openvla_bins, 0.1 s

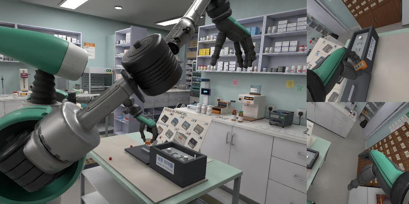R 238 -123 658, -4 99 15, 92 -1 38, 96, tips 15 -12 123, 21 106 124, 4 106 125, -13 107 122, -28 104 102. L -26 196 1081, 0 99 17, -98 -3 19, 21, tips 15 -29 124, 23 -66 125, 6 -65 125, -10 -41 58, -22 -40 52. Base. Camera 523, 4 -99 -15

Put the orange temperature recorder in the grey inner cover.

128 128 128 128 128 128 255 128 128 128 128 128 128 128 128 128 128 128 128 128 128 128 144 129 123 131 105 121 16 128 126 127 128 128 128 128 128 128 128 128 128 128 127 127 128 128 128
